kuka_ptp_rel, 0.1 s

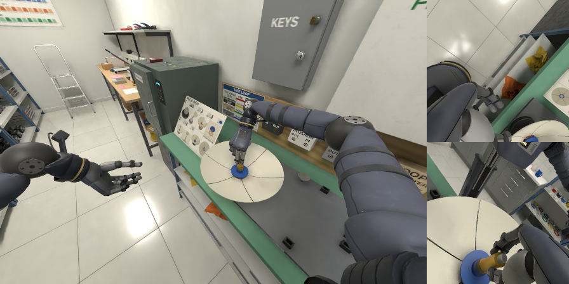R joints 95 45 -103 69 131 -97 -111, 525 -276 1034, 0 0 -100, -70 71 0, 17, tips 15 30 124, 24 62 125, 6 62 125, -10 40 61, -21 40 56. L joints 63 56 -52 117 -90 75 -25, 506 121 1112, 24 -92 -31, -6 -33 94, 41, tips 15 -19 125, 23 -75 126, 7 -75 125, -10 -40 66, -21 -39 60. Torso joints 745. Base. Camera 133 -25 1470, 76 -24 -61, -30 -95 0

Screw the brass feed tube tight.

R: PTP_REL {A1 1.60, A2 3.49, A3 -1.60, A4 4.44, A5 0.58, A6 7.40, A7 9.32}
R: GRIP(2.4)
R: SET_little({little_x -0.4, little_y 0.1, little_z -0.9})
L: PTP_REL {A1 0.17, A2 0.03, A3 0.10, A4 -0.01, A5 0.20, A6 0.15, A7 0.02}
L: GRIP(41.3)
SET_torso({t1 -1.7})
